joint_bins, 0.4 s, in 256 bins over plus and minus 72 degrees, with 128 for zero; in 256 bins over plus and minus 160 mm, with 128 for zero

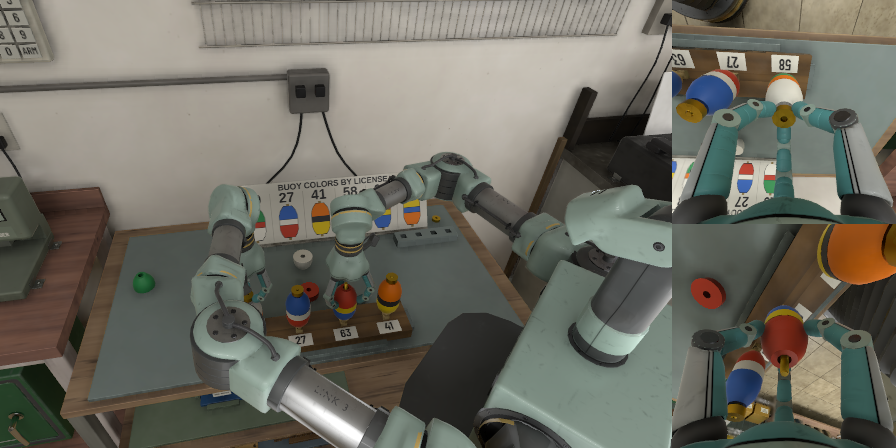R joints 91 26 -89 106 -125 111 78, 467 -82 148, 1 0 -100, -82 57 -1, 50, tips 0 -32 146, 29 17 146, -29 17 146. L joints 97 14 -92 63 -121 113 95, 609 85 193, 0 0 -100, 13 99 0, 22, tips 0 19 146, 16 -9 146, -17 -10 146. Torso joints 287. Base. Camera 104 456 890, 46 -62 -63, -79 -61 3

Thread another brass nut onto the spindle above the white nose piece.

133 128 129 128 131 131 125 117 128 119 128 136 132 128 120 132 128 131 128 121 127 137 123 64 12 128 128 127 127 127 127 128 128 128 128 128 128 128
